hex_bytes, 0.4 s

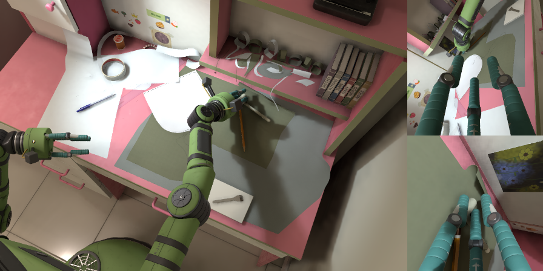R 128 1047 608, 59 50 63, 17 -84 51, 20. L -328 911 380, 99 12 6, 2 31 -95, 37. Camera 1072, 0 92 40, 100 0 0

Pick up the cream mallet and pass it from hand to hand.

75884959B8AD8B58B0FEE800800800800800800A30
